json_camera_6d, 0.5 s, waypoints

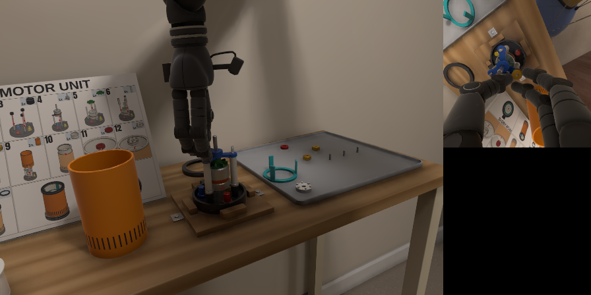R -39 1 530, 7 94 33, -17 33 -93, 6, tips 0 -19 175, 15 19 178, -15 -2 173. Base. Camera 307, -7 -94 -32
{"arm": {"position": [-0.039, 0.001, 0.530], "rotation": [0.983, -0.013, -0.183, -0.168, 0.334, -0.928], "gripper": 0.006, "thumb": [0.000, -0.019, 0.175], "index": [0.015, 0.019, 0.178], "middle": [-0.015, -0.002, 0.173]}, "base": [0.000, 0.000, 0.000]}

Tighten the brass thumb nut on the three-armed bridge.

{"arm": {"position": [-0.036, 0.004, 0.525], "rotation": [0.783, -0.257, 0.566, 0.617, 0.213, -0.757], "gripper": 0.007, "thumb": [0.000, -0.019, 0.175], "index": [0.015, 0.019, 0.178], "middle": [-0.015, 0.001, 0.173]}, "base": [0.000, 0.000, 0.000]}
